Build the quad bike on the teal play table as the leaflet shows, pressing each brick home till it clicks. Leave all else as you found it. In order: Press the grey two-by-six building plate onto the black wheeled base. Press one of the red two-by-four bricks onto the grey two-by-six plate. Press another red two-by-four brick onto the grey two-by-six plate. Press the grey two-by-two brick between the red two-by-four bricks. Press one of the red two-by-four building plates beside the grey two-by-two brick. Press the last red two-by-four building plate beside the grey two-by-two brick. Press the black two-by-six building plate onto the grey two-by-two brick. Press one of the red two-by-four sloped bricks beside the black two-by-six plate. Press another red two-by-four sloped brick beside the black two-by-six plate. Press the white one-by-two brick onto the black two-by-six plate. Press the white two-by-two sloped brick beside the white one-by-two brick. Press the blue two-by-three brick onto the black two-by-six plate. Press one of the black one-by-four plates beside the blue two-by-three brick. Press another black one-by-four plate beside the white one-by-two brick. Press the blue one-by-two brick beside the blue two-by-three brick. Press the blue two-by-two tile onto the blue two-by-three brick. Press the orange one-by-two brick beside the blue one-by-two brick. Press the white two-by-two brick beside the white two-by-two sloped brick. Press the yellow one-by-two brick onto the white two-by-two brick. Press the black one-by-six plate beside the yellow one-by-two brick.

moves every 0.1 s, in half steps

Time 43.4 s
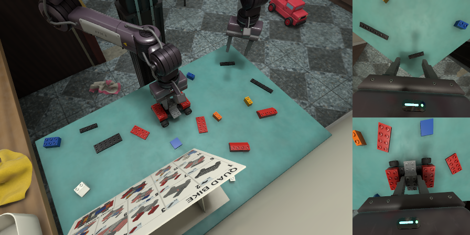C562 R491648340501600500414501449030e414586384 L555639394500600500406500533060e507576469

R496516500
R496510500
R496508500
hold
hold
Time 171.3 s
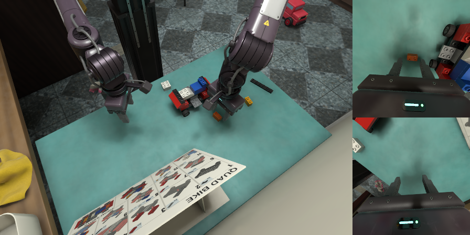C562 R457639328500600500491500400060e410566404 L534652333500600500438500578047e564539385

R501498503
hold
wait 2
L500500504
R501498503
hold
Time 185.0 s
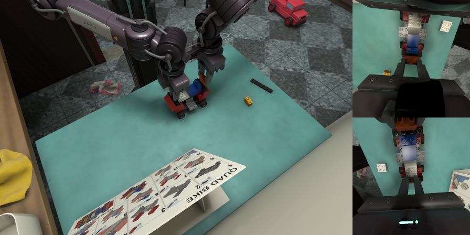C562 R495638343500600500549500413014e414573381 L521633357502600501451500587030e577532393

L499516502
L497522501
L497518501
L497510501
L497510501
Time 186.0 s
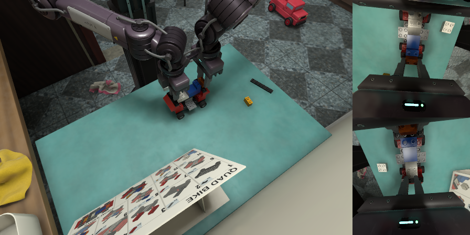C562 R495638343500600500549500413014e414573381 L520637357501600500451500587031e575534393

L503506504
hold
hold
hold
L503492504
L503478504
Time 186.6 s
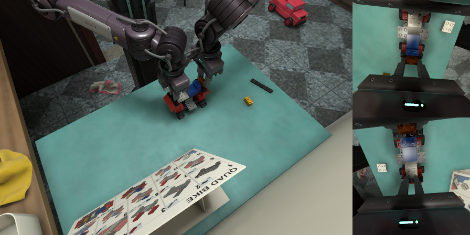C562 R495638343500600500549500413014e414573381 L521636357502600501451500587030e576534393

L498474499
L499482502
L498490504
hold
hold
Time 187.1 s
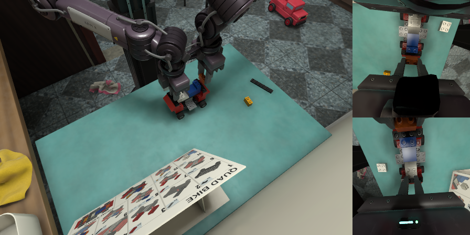C562 R495638343500600500549500413014e414573381 L521632357502600501451500587030e576533393

hold
R490500497 L493500496502500496500e487496482
R485500494 L489500494504500493500
R488500496 L490498497
hold
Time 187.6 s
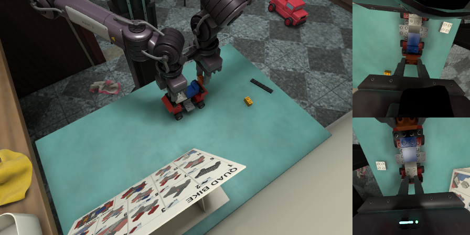C562 R493638342500600500549500413014e413573382 L519632356505600503451500587030e573533389

L499502502
L499508502
L499516502
L497522501
L497518501
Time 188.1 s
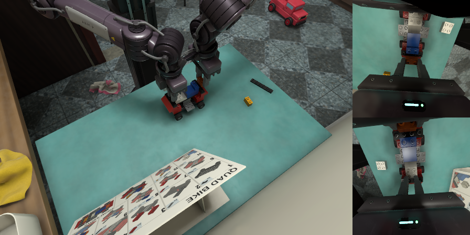C562 R493638342500600500549500413014e413573382 L519636356505600503451500587030e572534389

L497510501
L499510502
L499518502
hold
hold
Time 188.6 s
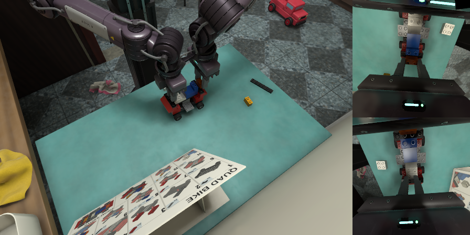C562 R493638342500600500549500413014e413573382 L518637356504600502451500587031e572535389

L503512504
L503506504
L503506504
hold
hold
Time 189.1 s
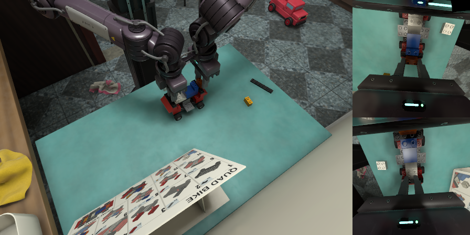C562 R493638342500600500549500413014e413573382 L519637356504600502451500587030e572535389

hold
L501492503
L501478503
L500474500
L499480502
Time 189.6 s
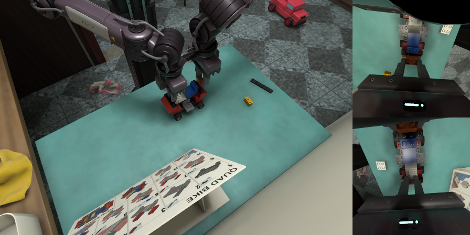C562 R493638342500600500549500413014e413573382 L519634356505600503451500587030e573534389

hold
hold
hold
R496480500 L519500508
R486464497499500502540 L541504513
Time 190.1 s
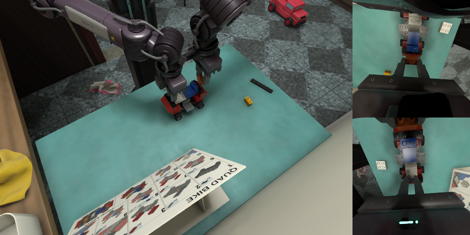C562 R493637341500600500549500413014e413573383 L520633357505600503451500587030e574533390

R457472486499500502540 L564514521500500500500
R426492474500504500540 L577530526e537488541
R405506465500524500540 L574556524501500498500
R396512462500544500540 L560576519
R395514459500554500533 L538580514501500498500
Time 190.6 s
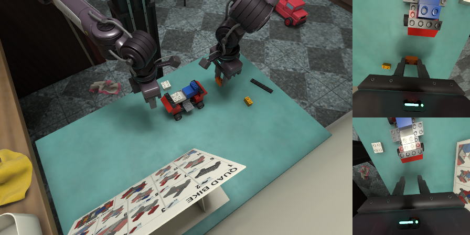C562 R473635334500600500533500406041e408569395 L539645362505600504451499587030e581533400

R400514462500554500500 L519572508499500497500
R412512466498548499500 L507558504
R427510472497540501500 L502540501
R449510481499526502500 L499518502
R467510489500516500500 L499504502
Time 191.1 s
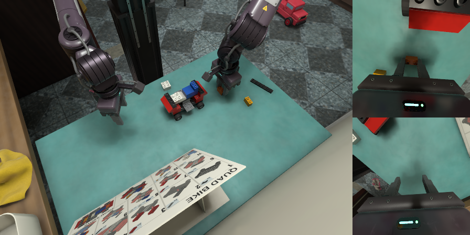C562 R451638325500600500494500400060e414567406 L541658363507600504451500587030e577539400

R485506494500508500500
hold
hold
hold
L499500502501500498510
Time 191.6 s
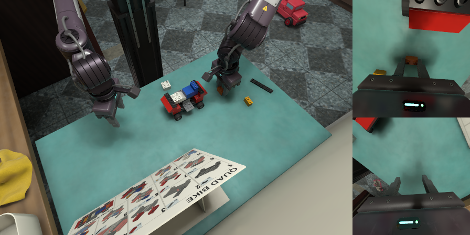C562 R449639324500600500490500400060e415567406 L541658363506600504451500587030e577539400

L499500502501500498509
hold
hold
L499486502499500502500
L499464502498500504500e520476506
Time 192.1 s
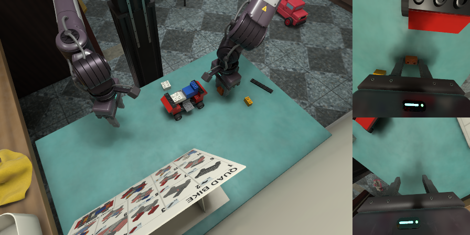C562 R449639324500600500490500400060e415567406 L541657363507600504451500587039e577539400

L499462502496500507508
L498480499494500511500
L499496502495500509500
hold
L499498502499500502500
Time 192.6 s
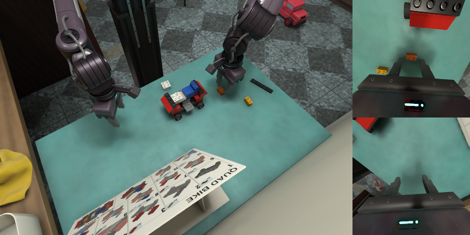C562 R449639324500600500490500400060e415567406 L541653363500600500451500587047e582535403

L498498499
hold
hold
hold
L499512502498502499500
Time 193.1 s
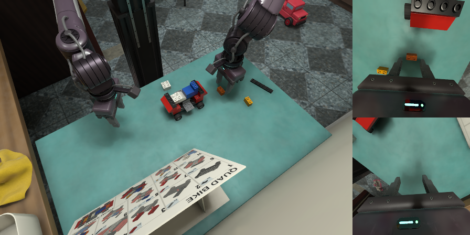C562 R449639324500600500490500400060e415567406 L541653362500600500451500587047e582535404

L499526502
L499528502
L499522502
L499512502
hold
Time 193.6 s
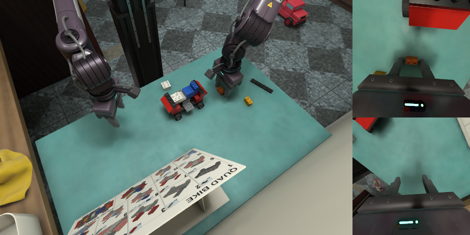C562 R449639324500600500490500400060e415567406 L541659363500600500452500587047e580538403

hold
L499500502500500500473
hold
hold
hold
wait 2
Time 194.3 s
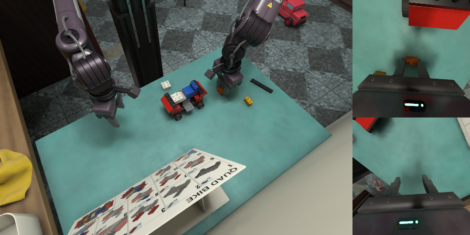C562 R449639324500600500490500400060e415567406 L541659363500600500452500587031e580538403

hold
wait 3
R519494510500488500460 L497476501
R546490520500474500460 L494450499
R573490528500460500460 L484428496e518466496
R593492534500450500500 L468416492e512466486
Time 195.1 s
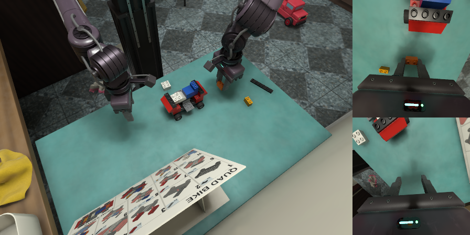C562 R462637329500600500514500401047e410567402 L538647362500600499452501587031e583534403

R605494541500444500460 L443418483e496478470
R606496544500444500500 L422430476e477492454
R597496539501458498500 L416448475501498498500
R584496534501476498500 L425464480
R562500524501490498500 L446480487500500500500
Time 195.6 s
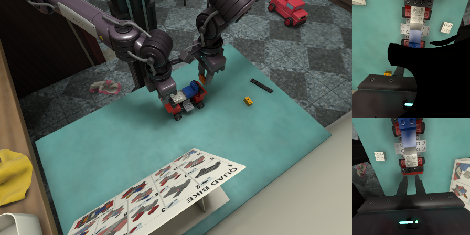C562 R487637339499600500549500413016e410572386 L519632356501600500451501587031e577532393

R539504516 L466492491
R519504510 L483498498
hold
hold
hold
hold
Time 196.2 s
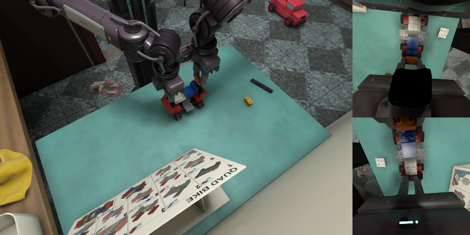C562 R491637340500600500549500413014e413573383 L516632355501600500451501587031e574533390

hold
R499502502498500499500 L501502503
R499506502 L501506503
R499504502 L501508503
L500512500
L497518501
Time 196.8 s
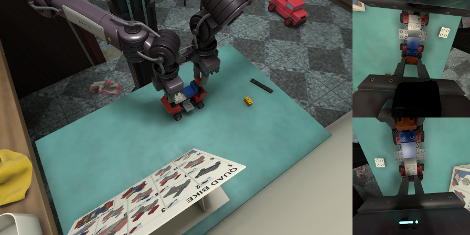C562 R491638340500600500549500413014e412573383 L517634355501600500451501587031e574534390

L497520501
L497516501
L499510502
L499512502
L501516503
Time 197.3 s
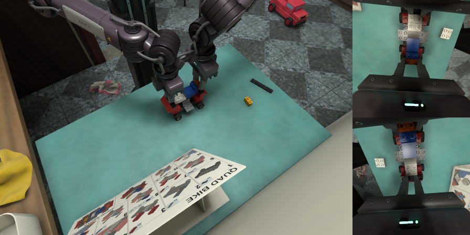C562 R491638340500600500549500413014e412573383 L516638355500600499451501587031e573536391

L501512503
hold
L501506503
L501500503
hold
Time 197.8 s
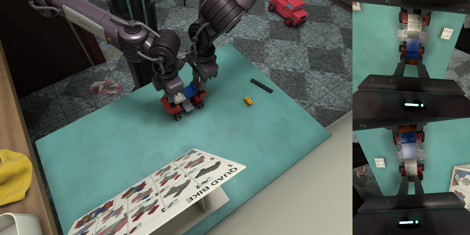C562 R491638340500600500549500413014e412573383 L516638355501600500451501587031e572536390

L501500503
hold
hold
hold
L499500502500500500510
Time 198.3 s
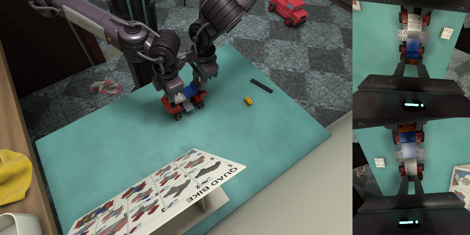C562 R491638340500600500549500413014e412573383 L516638355500600500451501587031e573536391

L499500502500500500509
hold
hold
hold
hold
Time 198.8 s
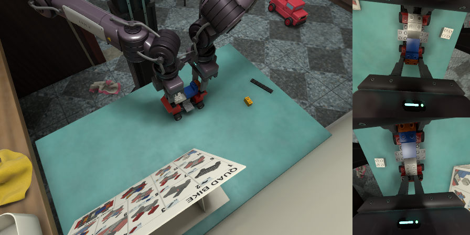C562 R491638340500600500549500413014e412573383 L516638355500600500451500587040e572536391

R499496502 L499494502
R499478506 L499472502
R497462514500500500534 L507456499
R490470547 L543476496e527474512
R485486578500506500500 L582510492500500500508e536476526
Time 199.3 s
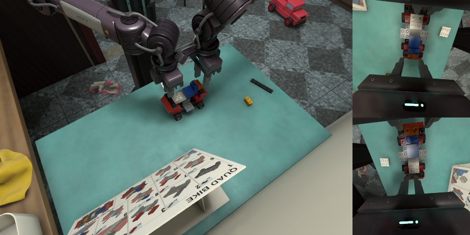C562 R490633345500600500549500413015e409572385 L520632354500600500451500587040e576532392

R485496574500530500500 L607536487500504500500
R491500554500554500500 L611548487500508500500
R493504542500564500500 L612550486500510500500
R493508539500566500500 L610550486500510500500
R491516538500566500500 L600544488500508500500
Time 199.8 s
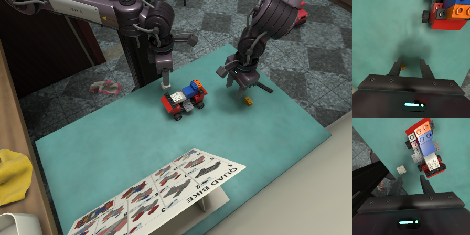C562 R487633360500600499504499400048e399569381 L550645350500600500457500590048e583530400

R492522536500566500500 L583538490500506500500
R492526532500566500500 L557528495498504499500
R493530526501566498500 L534520496498504499500
R496536520501566498500 L517510498
R496538516500564500500e517506527
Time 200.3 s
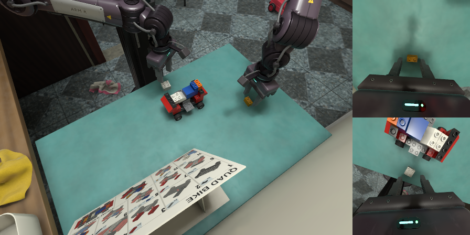C562 R486641368500600500444500417048e398568379 L565652348500600500461500592048e582532400

R496540512500564500500e522506535
R497540510500562500500 Le498496492
R497536505500554500500
R498530504500542500500
R499518502500524500500 L497500501
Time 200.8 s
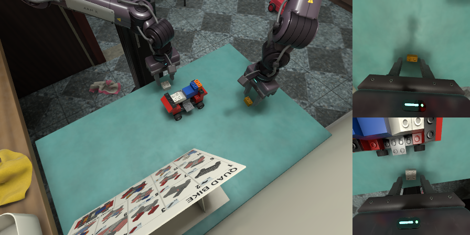C562 R485652370500600500410500457048e404569389 L565652349500600500461500592048e582531400

R498506499
hold
hold
R500512500
R501526498498500499500
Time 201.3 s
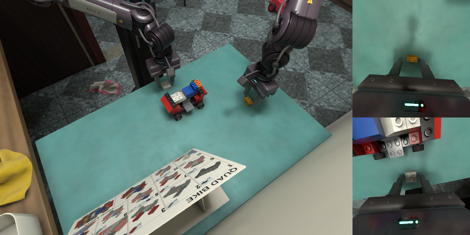C562 R486654369500600500408500460048e405569390 L565653348500600500461500592048e582531400

R501528498
R499522502
R497514501
hold
hold
R499498502500500500472
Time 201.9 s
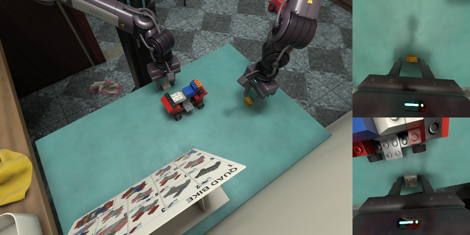C562 R486659369500600500408500460048e407570392 L565653349500600500461500592048e582531400

hold
hold
hold
hold
hold
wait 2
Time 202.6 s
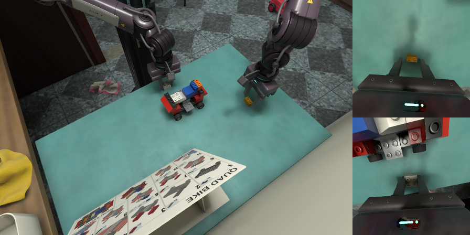C562 R486659369500600500408500460030e407570392 L565653349500600500461500592048e582531400

R498474499501498498500
R499444497501496498500
R503418490500494500500
R509402475499494502500
R520408445499494502500
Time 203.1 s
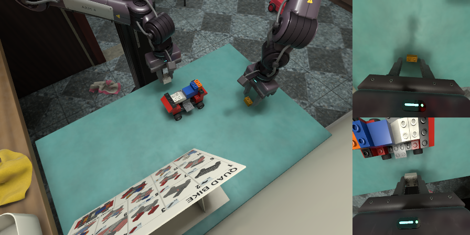C562 R487642366500600499410500457030e402570383 L565653349500600500461500592048e582531400

R530430419500492500500
R535460410500492500500
R533488418500494500500
R522508442499496502500
R513518468
